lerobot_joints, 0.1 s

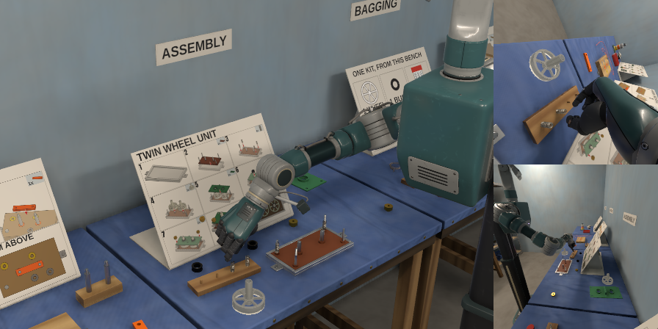R joints 54 13 -86 88 55 -43 -32, 466 193 68, 35 7 -93, -19 98 0, 10, tips 15 29 124, 15 65 125, 6 43 74, -10 40 66, -21 39 59. Torso joints 791. Base. Camera -433 1200 980, 58 -68 -45, -76 -65 1
{"j1.pos": 54.3, "j2.pos": 13.0, "j3.pos": -85.9, "j4.pos": 88.2, "j5.pos": 55.1, "j6.pos": -43.2, "j7.pos": -32.2, "grip.pos": 11, "thumb_x.pos": 15.0, "thumb_y.pos": 28.7, "thumb_z.pos": 124.1, "index_x.pos": 15.2, "index_y.pos": 64.7, "index_z.pos": 125.2, "middle_x.pos": 6.2, "middle_y.pos": 43.2, "middle_z.pos": 74.1, "ring_x.pos": -9.6, "ring_y.pos": 39.9, "ring_z.pos": 66.1, "little_x.pos": -21.1, "little_y.pos": 39.2, "little_z.pos": 59.4, "t1.pos": 791.2, "forward.pos": 0.0, "left.pos": 0.0, "turn_left.pos": 0.0}

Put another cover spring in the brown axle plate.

{"j1.pos": 54.1, "j2.pos": 12.9, "j3.pos": -85.7, "j4.pos": 88.4, "j5.pos": 54.4, "j6.pos": -43.5, "j7.pos": -31.3, "grip.pos": 11, "thumb_x.pos": 14.8, "thumb_y.pos": 28.8, "thumb_z.pos": 124.1, "index_x.pos": 15.0, "index_y.pos": 64.5, "index_z.pos": 125.2, "middle_x.pos": 6.1, "middle_y.pos": 43.3, "middle_z.pos": 74.3, "ring_x.pos": -9.6, "ring_y.pos": 39.9, "ring_z.pos": 65.5, "little_x.pos": -20.9, "little_y.pos": 39.1, "little_z.pos": 59.4, "t1.pos": 791.1, "forward.pos": -0.1, "left.pos": -0.2, "turn_left.pos": 0.0}
